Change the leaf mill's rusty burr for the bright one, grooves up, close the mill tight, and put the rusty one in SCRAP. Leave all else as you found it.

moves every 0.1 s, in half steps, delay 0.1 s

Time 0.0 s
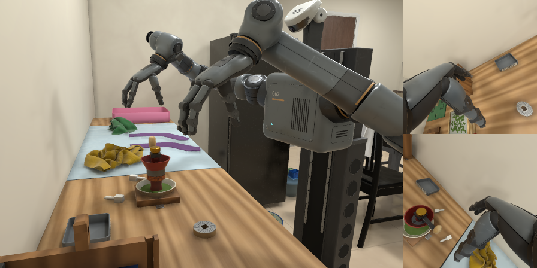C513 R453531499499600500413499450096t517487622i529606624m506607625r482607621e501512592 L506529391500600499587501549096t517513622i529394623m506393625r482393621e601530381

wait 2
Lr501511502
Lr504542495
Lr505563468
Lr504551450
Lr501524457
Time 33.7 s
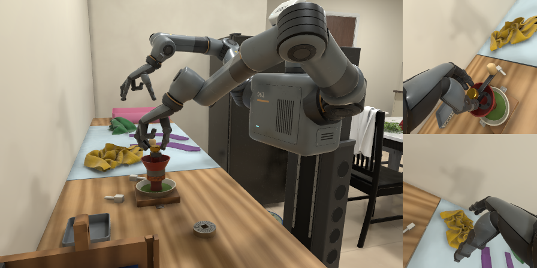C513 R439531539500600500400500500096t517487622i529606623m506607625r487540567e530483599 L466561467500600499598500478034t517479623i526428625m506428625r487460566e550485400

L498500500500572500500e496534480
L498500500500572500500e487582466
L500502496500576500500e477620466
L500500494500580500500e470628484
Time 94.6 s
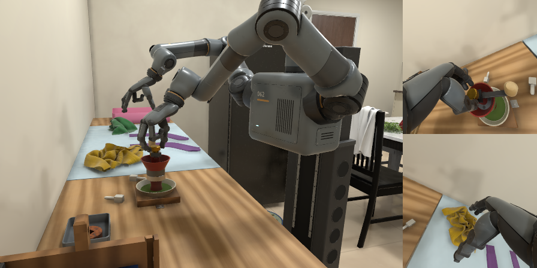C513 R440543540500600500400500500096t517487622i529607623m506607625r487541566e531481597 L466561466499600500571500571035t516479623i526428624m506428625r487460566e541475424

L504504504500388496500t501497500i500503500m500504500
L504502504500410496500t501491500i499509500m500506500
L504502504500438496500t500490500i499510500
L502500502500470498500t500497500i500504500m500505500
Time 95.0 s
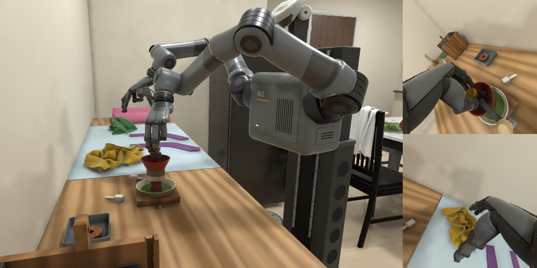C513 R440543540500600500400500500096t517487622i529607623m506607625r487541566e531480597 L466561466500600500500500600028t517476623i526431624m506431625r487460567e533482440

L502500500500502500500m500501500
L502502500500532500500t503478493i499512496m500510496r500500498e512482486
L502500500500560500500t505462484i498520493m500517492r500500497
L500498498502588500500t505463484i498520493m500517492
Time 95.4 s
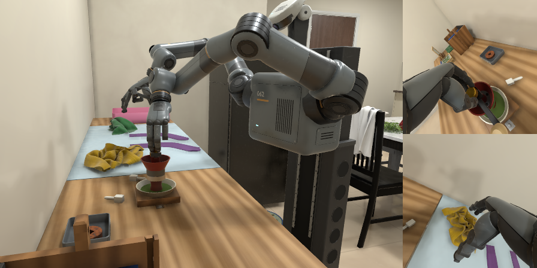C513 R440543539500600500400500500096t517487622i529607623m506607625r487541566e531480597 L466561466500600500497500600022t517473623i525434625m506435624r487460566e532482441

L498498496502608502500r500500497e541460423
L498496494500616502500t506460480i498522491m500519491r500500497
L496496494500618502500t507456476i498524490m500520489r500500497
L494496494500618502500r500500497e548500401
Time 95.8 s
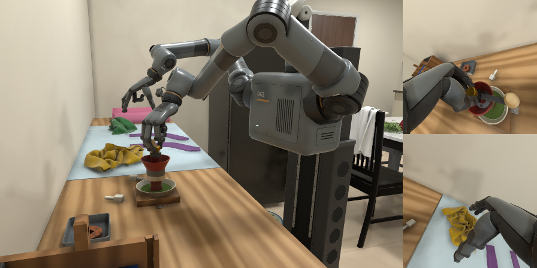C513 R440543540500600500400500500096t517487622i529607623m506607625r487541566e531481597 L466561467500600500565500576019t516471623i525435624m506436624r487460562e540475426

L494496492500618502500t507458478i498522491m500519490r500500497
L492496492500616502500t506461481i498520492m500517491e541518421
L492496492500608502500t506465484i498519493m500516493r500499498e533506451
L490496492500590502500t505467486i499517494m500514494e520500474
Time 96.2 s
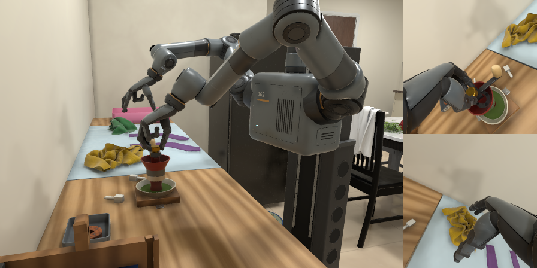C513 R440543540500600500400500500096t517487622i529607623m506607625r487541566e531481597 L467562467501600500600499500019t516471623i525435624m506436624r487460559e549477407

L490494494500574502500t504469487m500513494r500499499
L490496494502564502500t503470488i499516495r500499499e497540468
L490496496502564502500t502472489i499515495m500511495r500499499e487588446
L490496494502572502500t502471489r500498499e479626440
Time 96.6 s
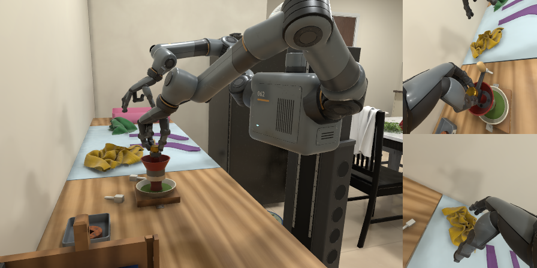C513 R440543540500600500400500500096t517487622i529607623m506607625r487541566e531480597 L466562467501600500583499445020t518472623i525435624m506437624r487459557e551481402

L490496494502576500500t502470488i499516494m500511495e471638460
L490496494500584500500t502467486i499518493m500513494e462618493
L490496494500598502500t502465484i498520492m500514493e448590529
L492498496502608502500t503462482i498523492m500516492e439560557
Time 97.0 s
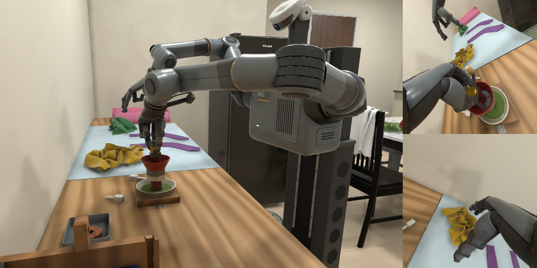C513 R440543539500600500400500500096t517487622i529607623m506607625r487541566e531481597 L466562467501600499541499409020t519471623i525434625m506436624r486457556e545506394

L492498498502614500500t503461480i498523491m500517491e431538587
L494498500502608500500i498524491m500518491e434522599
L496500500502588500500t502462481
L498500500500560500500t501476491i499515495m500512495
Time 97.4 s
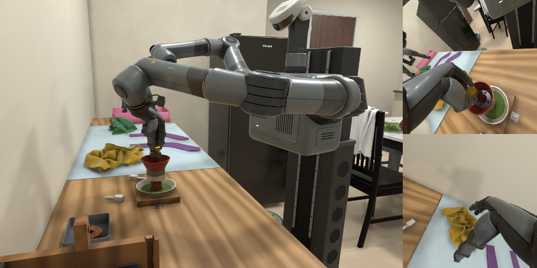C513 R440543539500600500400500500096t517487622i529607623m506607625r487541566e531481597 L466561467500600500462500407019t519470622i525433625m506435624r486457556e532516409

Lt500496499i500503499m500502499
L498498500500494500500t501501500i500499500m500499500
L496498500500466500500t501501500i500499500m500499500e517494466
L496498498500438500500t500501500i500498500m500499500
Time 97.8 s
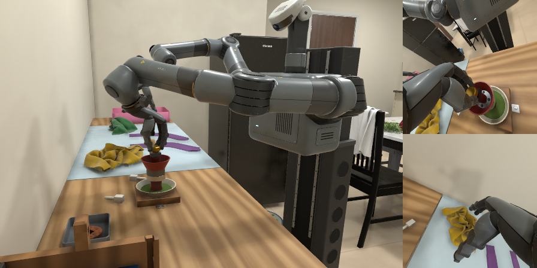C513 R440543540500600500400500500096t517487622i529607623m506607625r487541566e531481597 L465561467500600500442500419022t518472623i525432625m506434624r486457556e529517416

L496498496500408498500t500502500i500499500m500498500e551488413
L498498496500390498500t499506500i500497500m500495500r500501503
L500498496500384500500i500497499r500501505e567458419
L502498498502390500500i500498499r500501505e563426445
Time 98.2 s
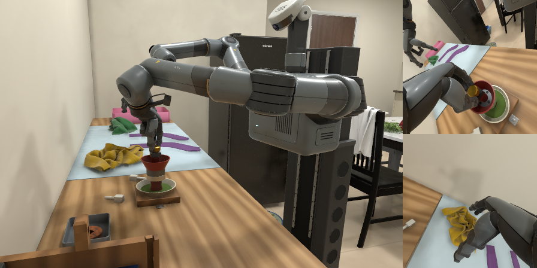C513 R440543540500600500400500500096t517487622i529607623m506607625r487541566e531481597 L465561466500600499498499400028t518474623i526428625m506431624r486457557e538514400

L502496502502408502500t499502501i500500499r500501505e548408477
L500498504502422502500i500501500m500499500r500501505e538386511
L500500502502428500500r500501504e529374538
L500498498500432500500r500501503
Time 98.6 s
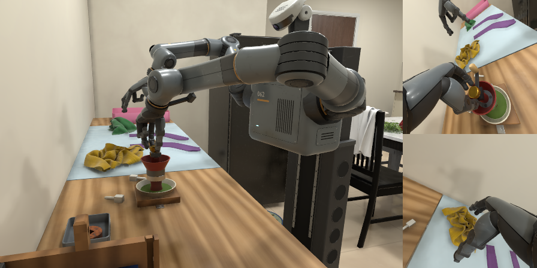C513 R440543539500600500400500500096t517487622i529607623m506607625r487541566e531481597 L465561467500600499564499423035t517479624i526427624m506428624r487459564e549495395

L502498498500434500500e513432540
L502500500500434500500
L502500500502428500500
L500500500502412500500
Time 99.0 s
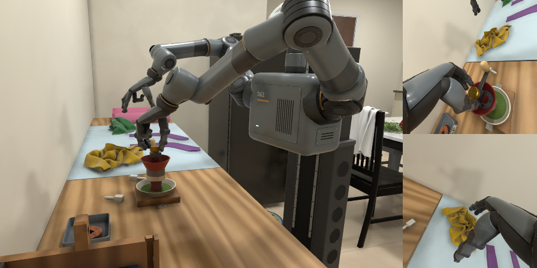C513 R440543540500600500400500500096t517487622i529607623m506607625r487541566e531481597 L466561466501600499593499463035t517479624i526428624m506428624r487460566e552478404

L500500502500398500500
L502500504500388500500
L502500504500384500500e457486589
L502500504500382500500
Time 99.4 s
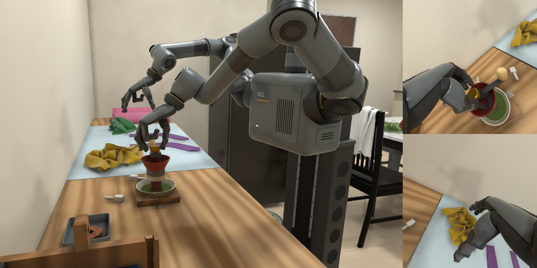C513 R440543539500600500400500500096t517487622i529607623m506607625r487541566e531481597 L466561466500600500594499533035t517479624i526428624m506428624r487460566e546476413

L502500504500382498500e452510599
L504502504500382498500
L504504504500386496500t500496499i500502500m500503500
L506504506500406496500t500494500i499508500m500509500
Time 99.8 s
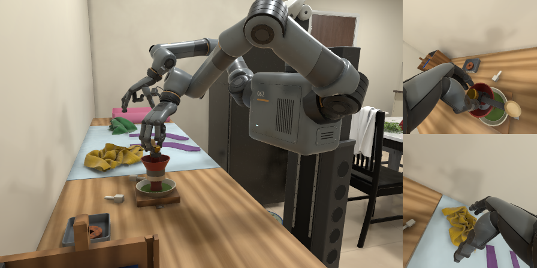C513 R440543540500600500400500500096t517487622i529607623m506607625r487541566e531480597 L465561466499600500536500593035t517479624i526428624m506428624r487460566e537477433

L504502504500434496500i499510500m500505500e479530548
L504500502500466498500t500496500i500504500m500505500
Lt500499500m500501500
Lt502479493i499509497m500510496r500500499
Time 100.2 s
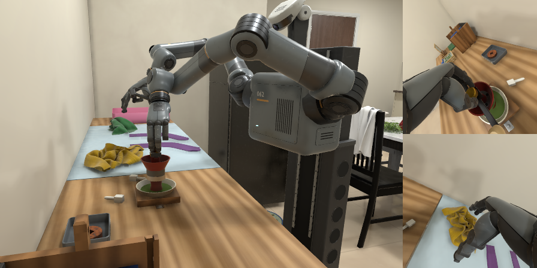C513 R440543540500600500400500500096t517487622i529607623m506607625r487541566e531480597 L466561466500600500486500599024t517475624i525434625m506434625r487460566e532484443

Lt505461483i498520493m500519491r500500497
L502500500500506500500t507451472i498527488m500523487
L500498500500530500500t507453474m500523488r500500497
L500498498500560500500t506456476i498526489m500523489r500500497
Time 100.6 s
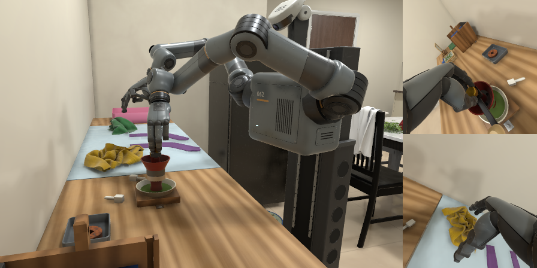C513 R440543540500600500400500500096t517487622i529607623m506607625r487541566e531480597 L466561467500600500487500599019t517471623i525434624m506436624r487460564e532483443

L500498496502588502500t506460480i498524491m500521490r500500497
L498496496502608502500t505466485i498520493m500518492r500500497e541460425
L496496496500616502500t506465484r500500497
L496496494500618502500m500517492e548482407
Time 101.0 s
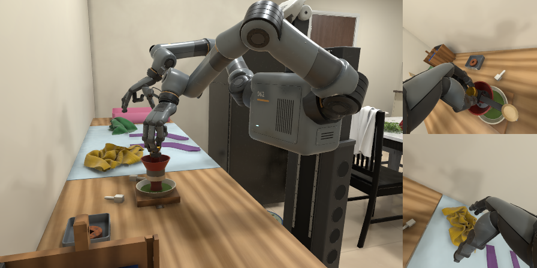C513 R440543540500600500400500500096t517487622i529607623m506607625r487541566e531481597 L466561467500600500545500589019t516471623i525435624m506436624r487460560e537477431

L494496494500618500500t505466486i499518494m500516493r500499498
L494496494500618500500t504469488i499517495m500514494e546510405
L492496494500616502500t504470489i499516495m500513494r500499499
L492496494500610502500t503473490i499514495m500511495r500499499e535510445
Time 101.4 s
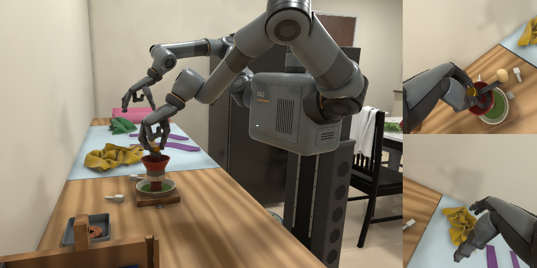C513 R440543540500600500400500500096t517487622i529607623m506607625r487541566e531481597 L466562467501600500597499523019t517472623i525435624m506437624r487459558e547476412

L492496494502592502500t503475492i499513496m500510496r500499499e522500474
L492496496502574502500t501476492i499513496m500509496r500499499
L492496496502564502500t501473490i499514495m500510495e499536468
L492496496502564502500t501471489i499515495e487582446
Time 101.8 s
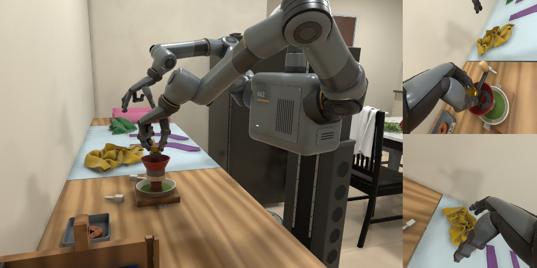C513 R440543540500600500400500500096t517487622i529607623m506607625r487541566e531481597 L466562467501600500590499455020t518473624i525435625m506438624r486458557e552478404

L492496496502570502500t502468487i499516494m500512494e479622440
L492496496502576500500t502465486i499518494m500513494e471638458
L492496494500584500500t502465485i499519493m500514493e462622489
L492496494500596500500t502465485e452594523
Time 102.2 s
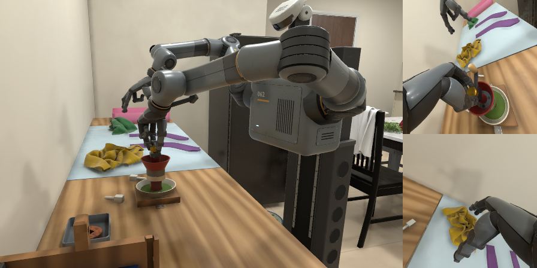C513 R440543539500600500400500500096t517487622i529607623m506607625r487541566e531481597 L466562467500600499556499417019t518472623i525435625m506438624r486457556e548500394

L492498496502608500500t501467486m500514493e439562557
L494498498504614500500e433538583
L496498500502610500500
L496500500502590500500t501469487
